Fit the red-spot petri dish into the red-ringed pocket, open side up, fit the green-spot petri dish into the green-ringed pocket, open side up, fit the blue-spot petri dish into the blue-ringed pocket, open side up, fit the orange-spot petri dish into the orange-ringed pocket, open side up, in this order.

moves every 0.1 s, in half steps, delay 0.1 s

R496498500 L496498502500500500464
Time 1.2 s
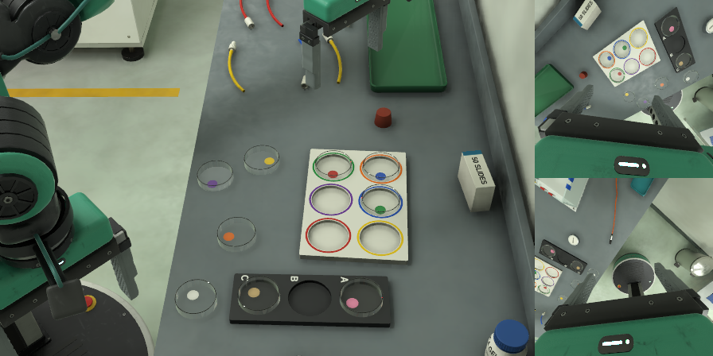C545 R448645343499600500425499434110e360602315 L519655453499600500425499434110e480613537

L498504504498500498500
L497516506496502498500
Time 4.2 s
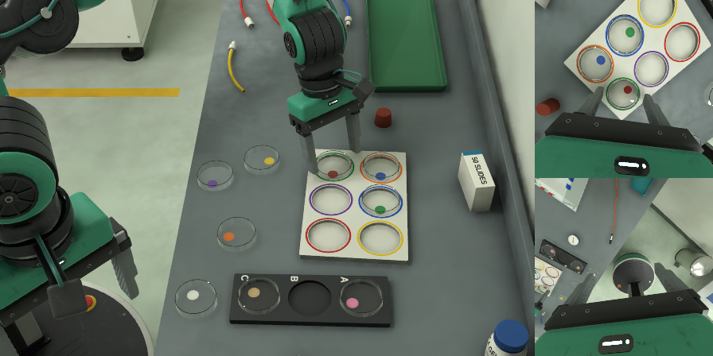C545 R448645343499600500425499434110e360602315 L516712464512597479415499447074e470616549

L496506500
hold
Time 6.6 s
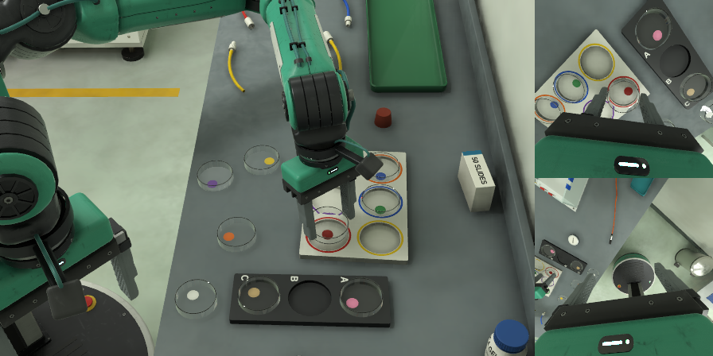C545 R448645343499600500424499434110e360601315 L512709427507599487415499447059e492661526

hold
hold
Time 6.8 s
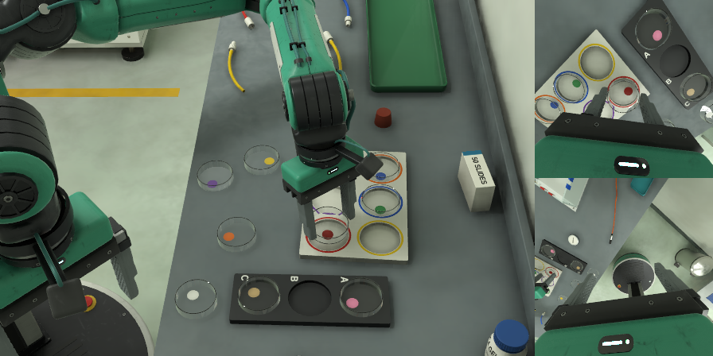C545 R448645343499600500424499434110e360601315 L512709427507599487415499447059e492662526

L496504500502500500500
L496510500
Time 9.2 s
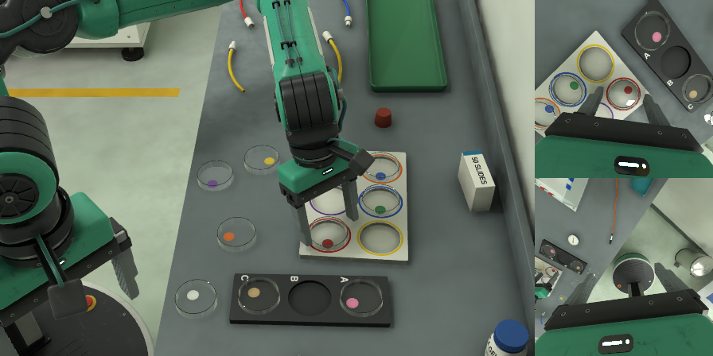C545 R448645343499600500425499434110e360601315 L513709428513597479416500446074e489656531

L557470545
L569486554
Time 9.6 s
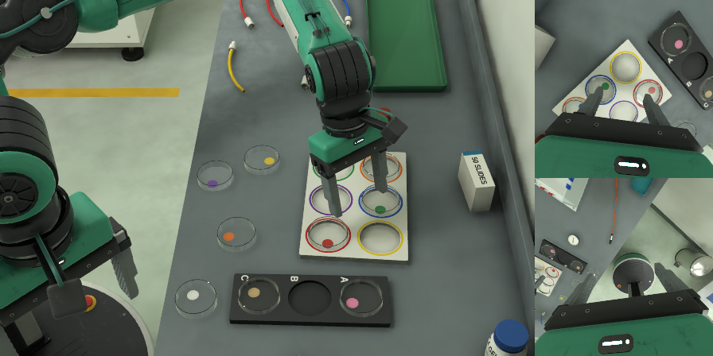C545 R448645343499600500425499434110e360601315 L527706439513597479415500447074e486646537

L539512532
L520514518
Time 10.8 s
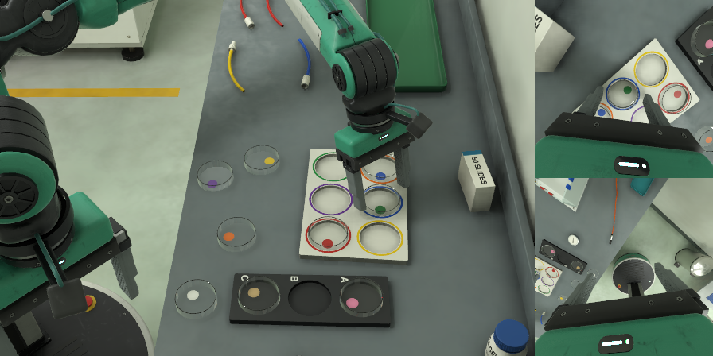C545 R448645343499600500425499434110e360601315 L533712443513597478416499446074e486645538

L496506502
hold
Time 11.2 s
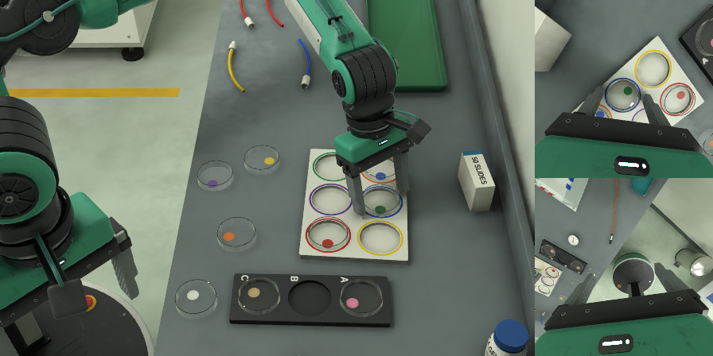C545 R448645343499600500425499434110e360601315 L533714443513597478416500446074e486645538

hold
L498498500
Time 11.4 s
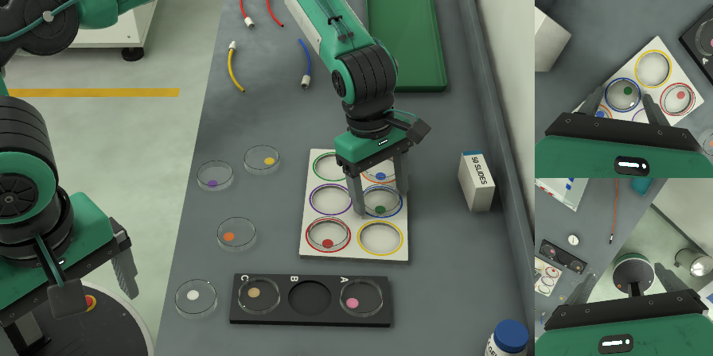C545 R448645343499600500425499434110e360601315 L533713443513597479416499446059e486645538

hold
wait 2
L498488502
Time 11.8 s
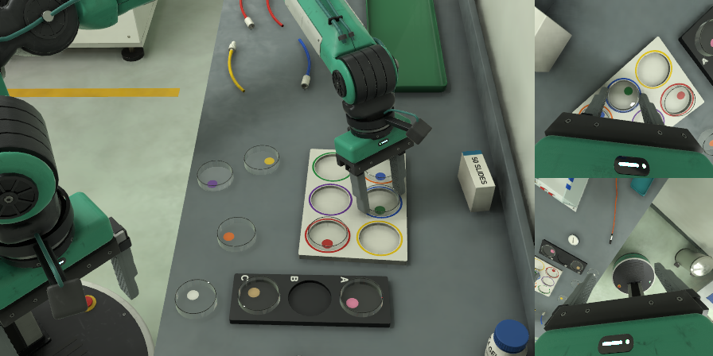C545 R448645343499600500425499434110e360601315 L533714443513597479416499446059e486645538

L496476504
L487462513502500500500
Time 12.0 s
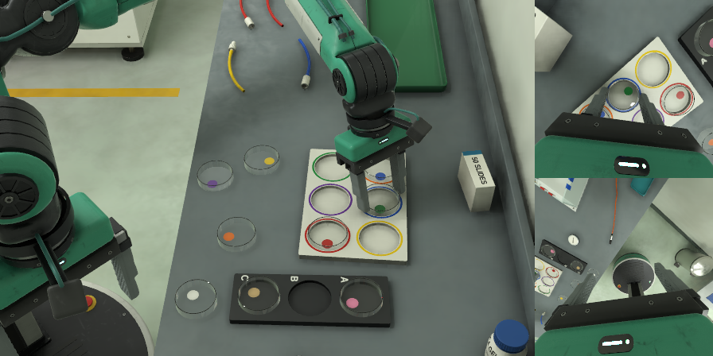C545 R448645343499600500425499434110e360602315 L533712443513597479416499446059e485644538

L475454527504500502500
L456464552506500505500
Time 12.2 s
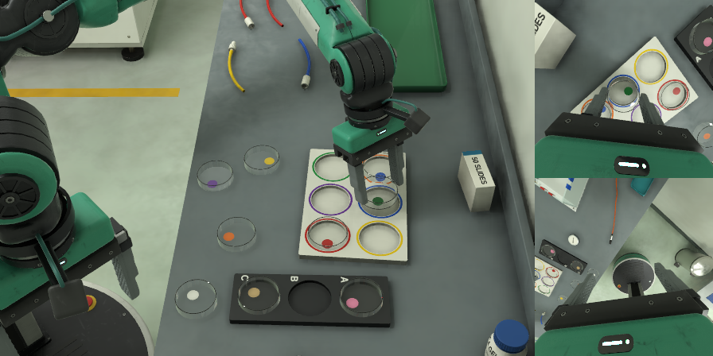C545 R448645343499600500425499434110e360601315 L531707446513597480416500446059e484639540

L438482572508500505500e454402535
L433498575508500505500
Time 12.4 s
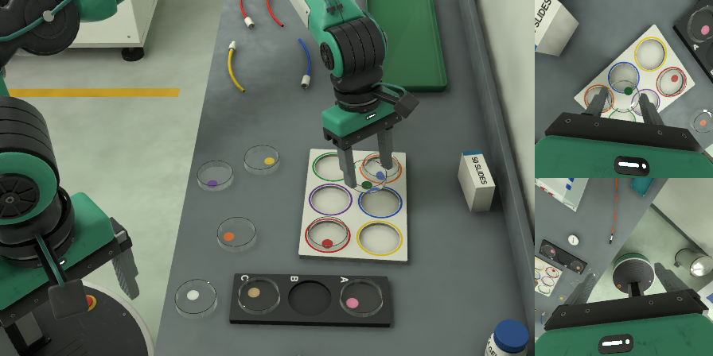C545 R448645343499600500425499434110e360602315 L525705453511598482416500446059e478627544

L442506566508502505500
L461514546506502505500
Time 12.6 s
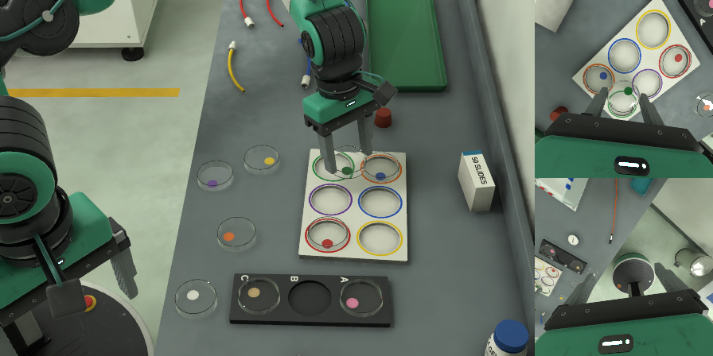C545 R448645343499600500424499434110e360602315 L519706461509598485416500447059e473619546

L479518524504500504500
R498500500 L491512509
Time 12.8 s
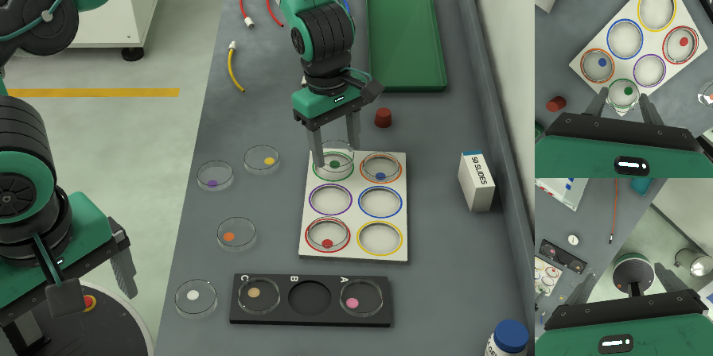C545 R448645343499600500425499434110e360602315 L516708464508599486415499447059e472616547

L496502504502500500500
hold
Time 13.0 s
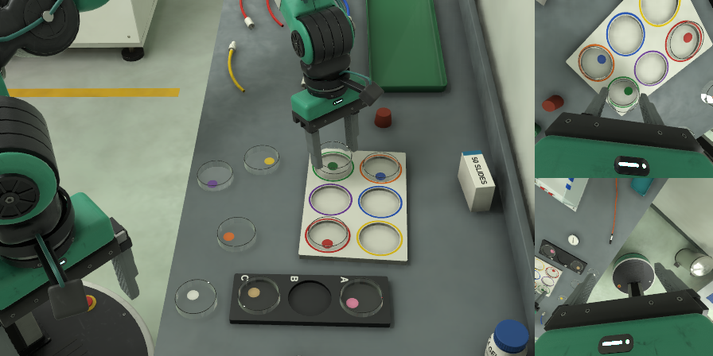C545 R448645343499600500425499434110e360602315 L516709464507599486416499447059e472617547

hold
L498504500
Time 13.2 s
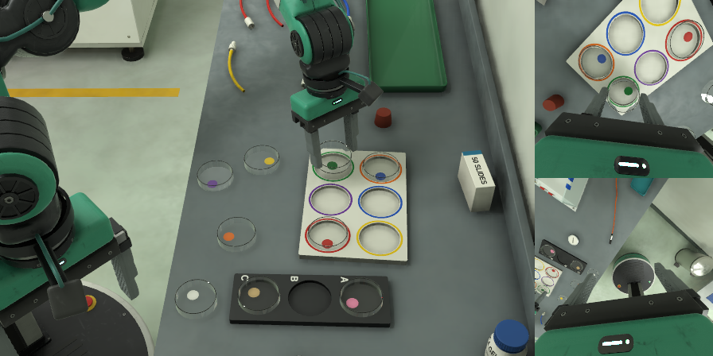C545 R448645343499600500425499434110e360602315 L516708464508599487415499447059e472616547

L498510500
L498512500502500500500
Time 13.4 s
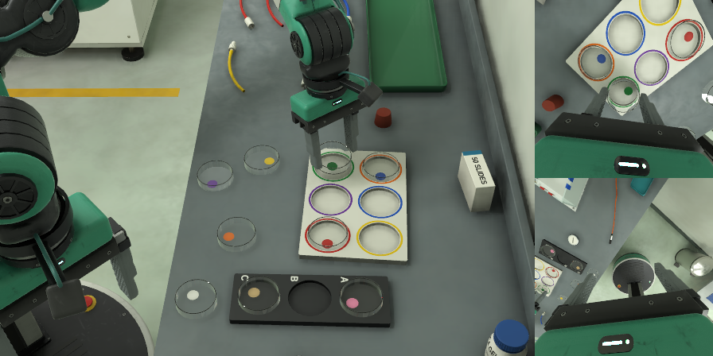C545 R448645343499600500425499434110e360602315 L516710464508599487415499447059e472617547

L498512500
L498508500498500498500
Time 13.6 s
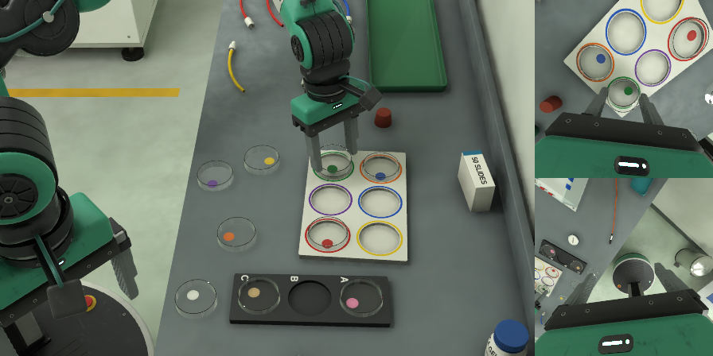C545 R448645343499600500425499434110e360602315 L516711464507599488415500447059e473618546

L498504500494500495500
L498502500491500493500
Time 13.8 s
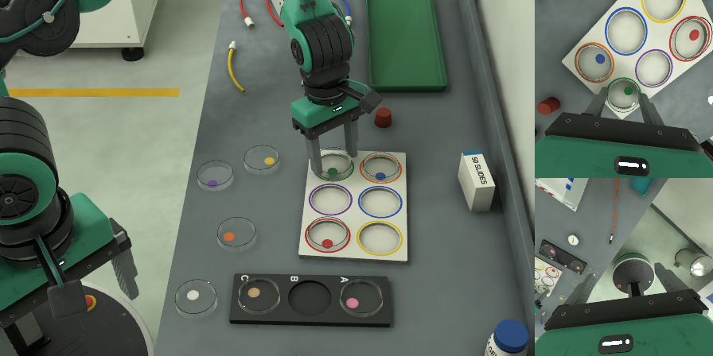C545 R448645343499600500425499434110e360602315 L516712464509599486415500447059e473617546

L496504500489500493500
L496502502490500495500
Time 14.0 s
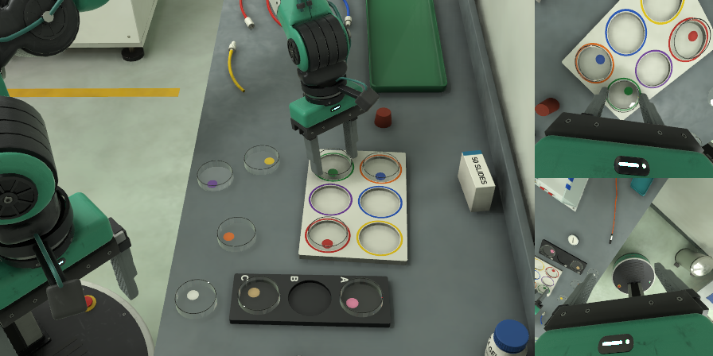C545 R448645343499600500425499434110e360602315 L516713464511598482416500446059e472616547

L496502502492500495500
hold
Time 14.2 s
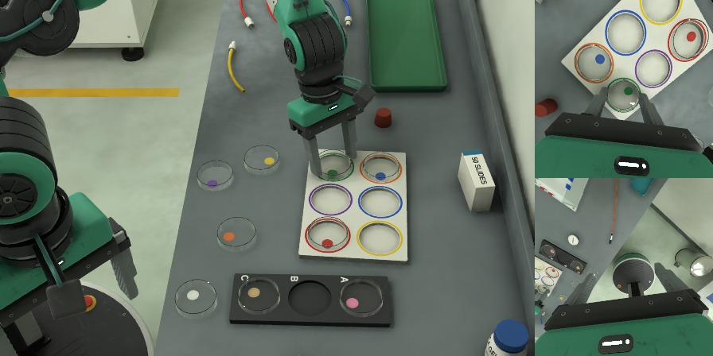C545 R448645343499600500425499434110e360602315 L516713464513597479416500446059e470615548

hold
hold
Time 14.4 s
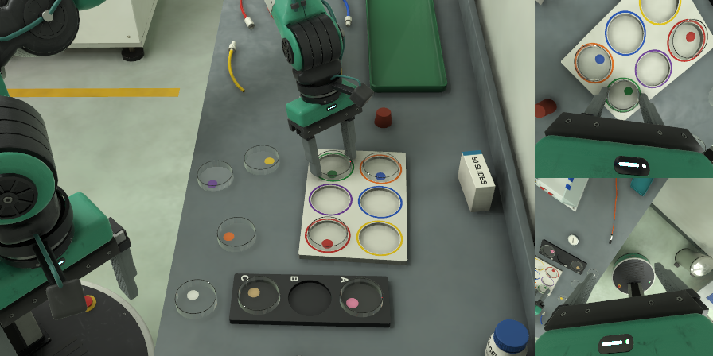C545 R448645343499600500425499434110e360602315 L516713464513597479416500447059e470614548

L498496500500500500515
hold
hold
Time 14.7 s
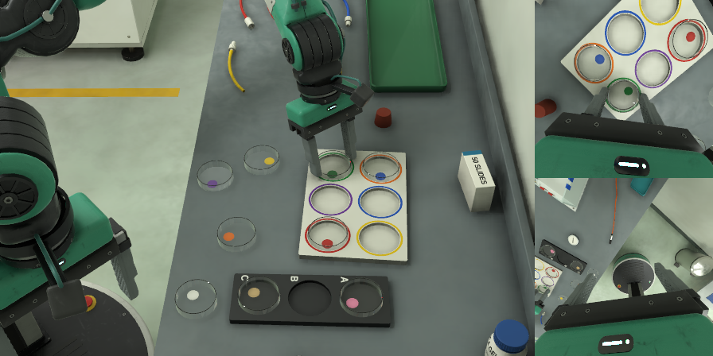C545 R448645343499600500425499434110e360602315 L516713464513597479416500447074e470614548

L498496502
hold
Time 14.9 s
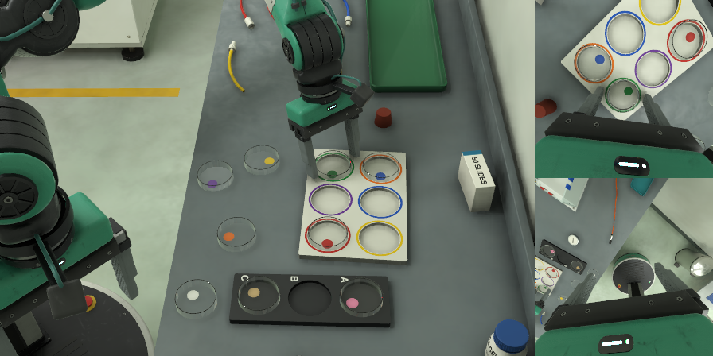C545 R448645343499600500425499434110e360602315 L516713464513597479416500446074e470614548

hold
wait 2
L498484500
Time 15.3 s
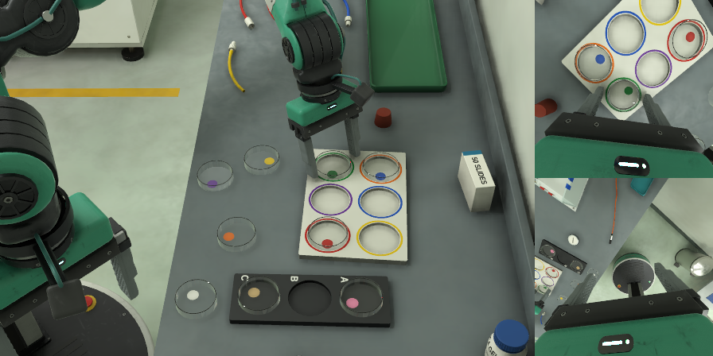C545 R448645343499600500425499434110e360602315 L516713464513597479416500446074e470614548

L504470498500502500500
L528462497500504500500
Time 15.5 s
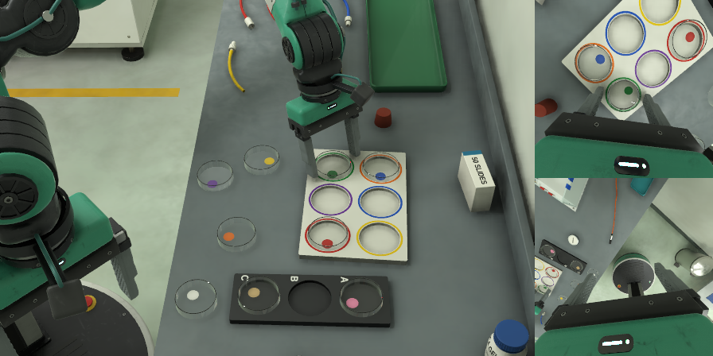C545 R448645343499600500425499434110e360602315 L516711464513597479415500447074e469613548

L555464494500508500500
L576480490500510500500
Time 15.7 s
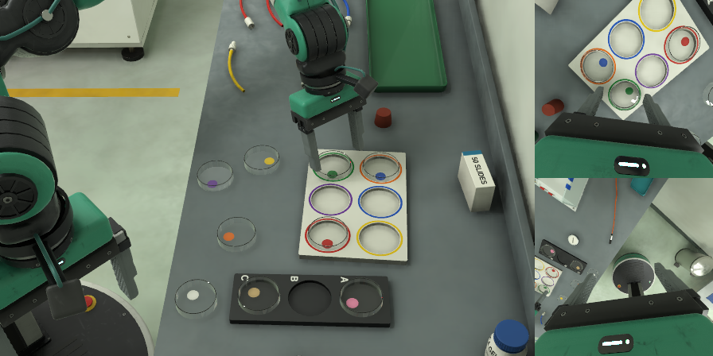C545 R448645343499600500425499434110e360602315 L520707464513597478414500448074e470615548

L579498491500510500500
L557512492500508500500
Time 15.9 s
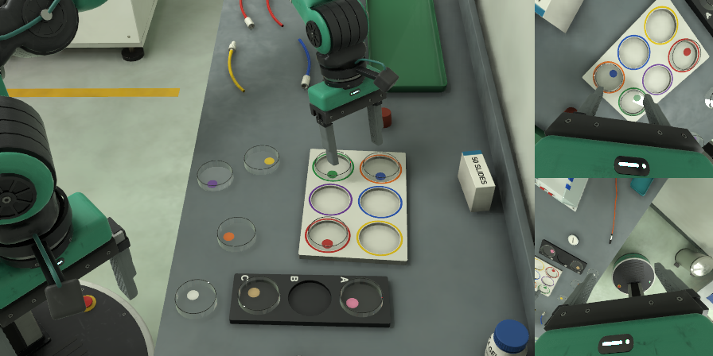C545 R448645343499600500425499434110e360602315 L529706462512597478412499452074e474621546

L528516497500506500500
L508510499
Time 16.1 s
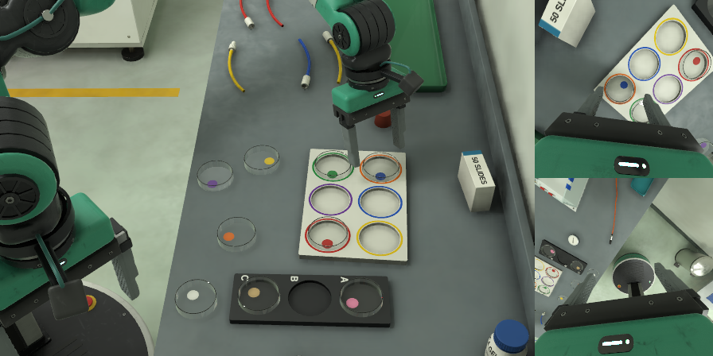C545 R449645343499600500425499434110e360602315 L535708462510597477411499455074e477625545

L500502500500502498500
hold
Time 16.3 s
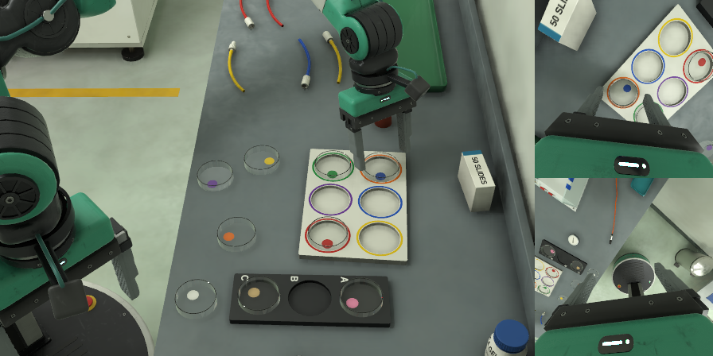C545 R448645343499600500425499434110e360602315 L536709462510597477411499455074e477625545

hold
L498506500
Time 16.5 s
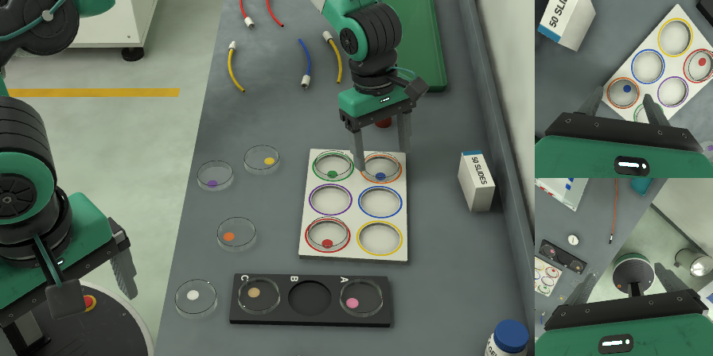C545 R448645343499600500424499434110e360602315 L535709462511597477410499456074e477625545

L498514500
L498518500
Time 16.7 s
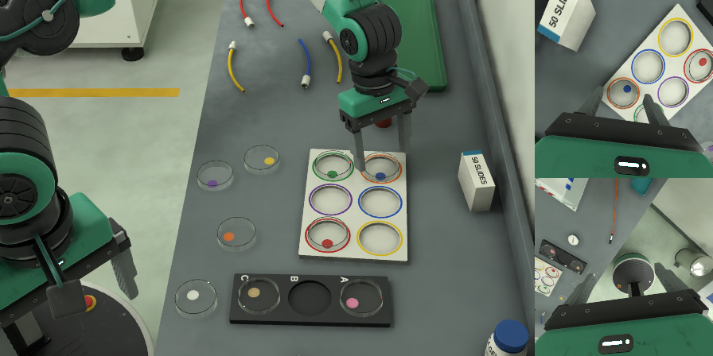C545 R448645343499600500425499434110e360602315 L536710462511597477410499456074e477626545

L498514500
L496510502
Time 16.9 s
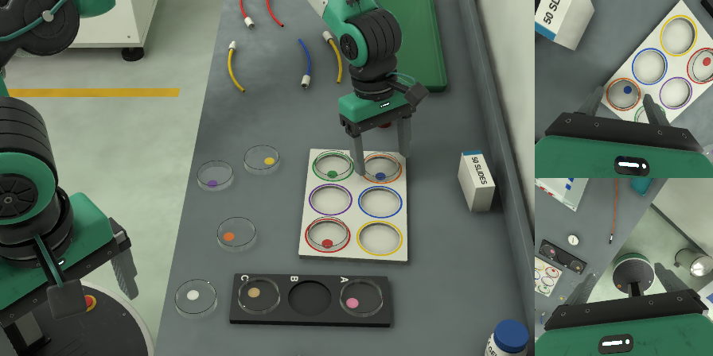C545 R448645343499600500425499434110e360602315 L536712461511597477410499456074e478627545

L496504502
hold
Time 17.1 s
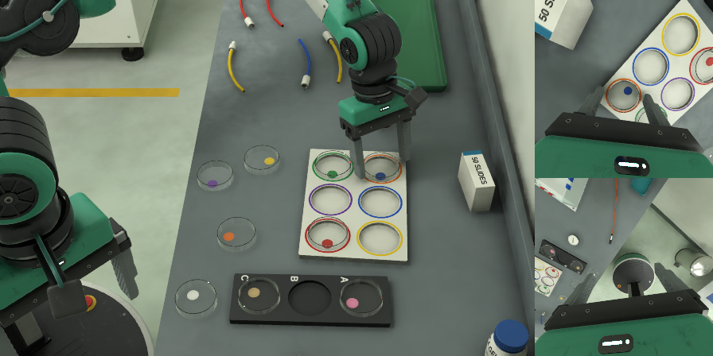C545 R448645343499600500425499434110e360602315 L535714462511597477410499456074e478627545

L498498500
L498498500500498500481
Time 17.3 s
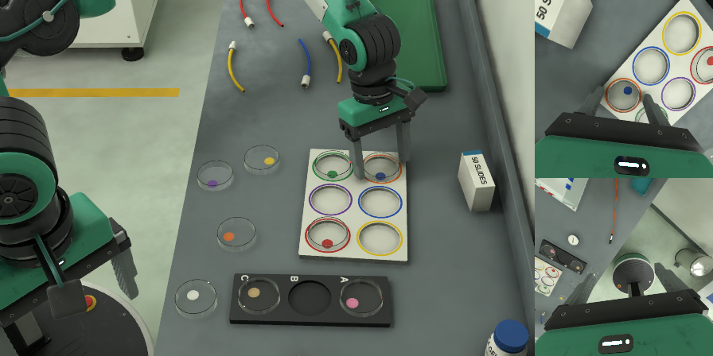C545 R448645343499600500425499434110e360602315 L535714462511597477410499456074e478627544

hold
L498498502500500500500
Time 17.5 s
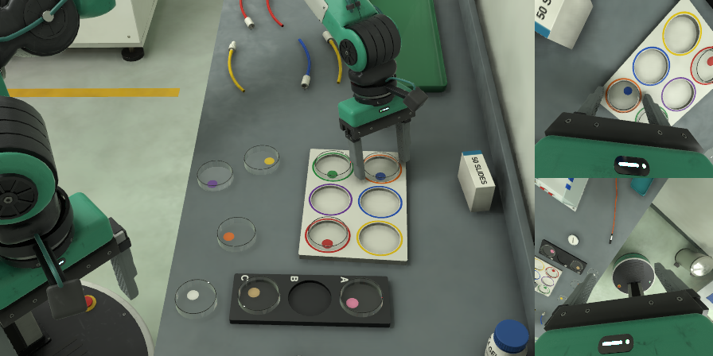C545 R448645343499600500425499434110e360602315 L536714461511597477411499455059e478627544

hold
hold
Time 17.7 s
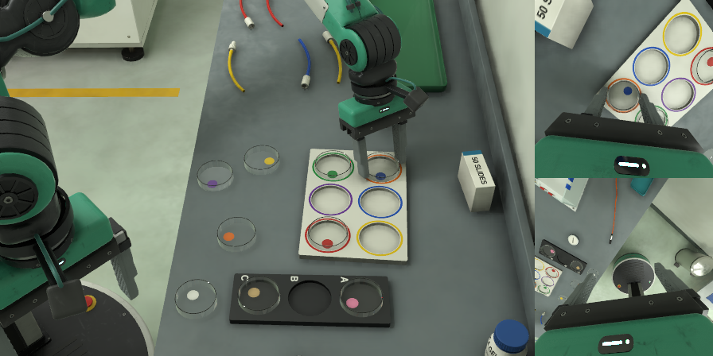C545 R448645343499600500425499434110e360602315 L536714462511597477411499455059e478627544

hold
L498490500
L496480500
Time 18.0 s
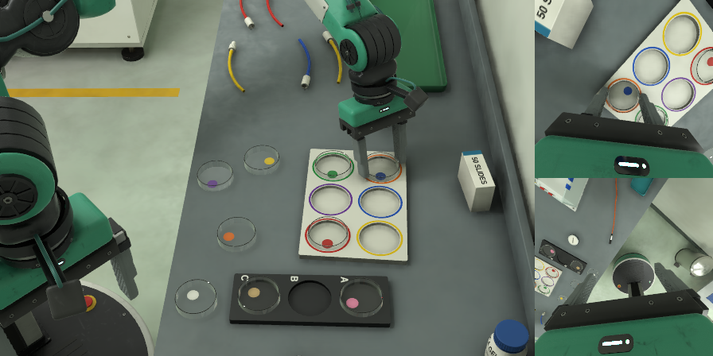C545 R448645343499600500425499434110e360602315 L536713462510597477411499455059e478627544

L496464496502500500500
L496456483504500502500
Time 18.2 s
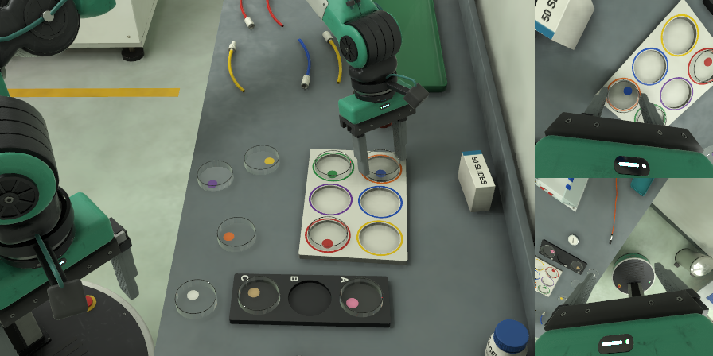C545 R448645343499600500425499434110e360602315 L535710461510597478411499455059e477626545

L493464455506500503500
L490480430508500503500
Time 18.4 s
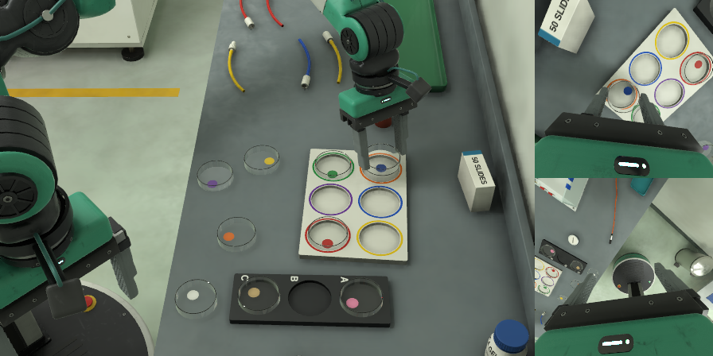C545 R448645343499600500425499434110e360602315 L535706457509597480411499455059e479630544

L488496426508500503500
L491506435508500503500
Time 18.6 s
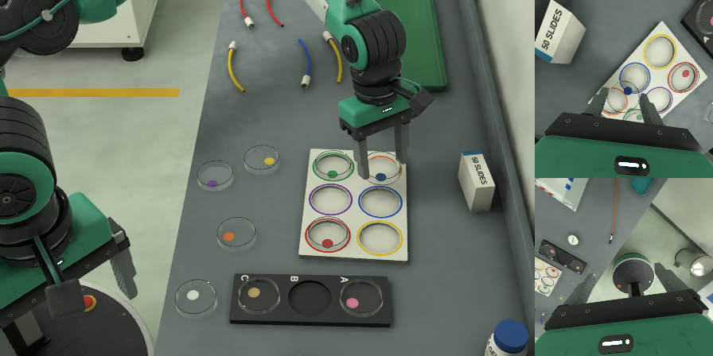C545 R448645343499600500425499434110e360602315 L534706449508598483410499455059e484641539

L492514459506500503500
L494516481506500503500
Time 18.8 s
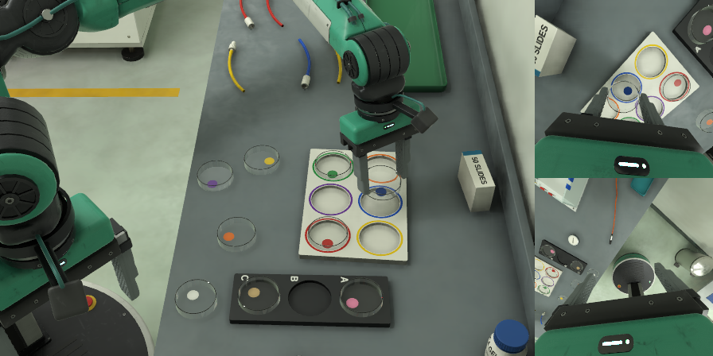C545 R448645343499600500425499434110e360602315 L534707444507599485410499455059e487650535

L494510495
hold
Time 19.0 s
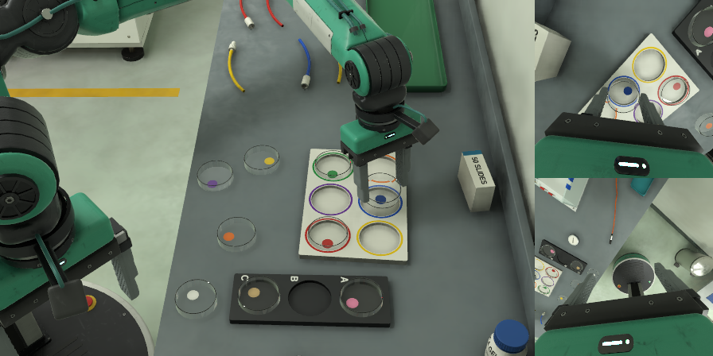C545 R448645343499600500425499434110e360602315 L533709443506599487410499456059e488652534

hold
L498496500
L498498500
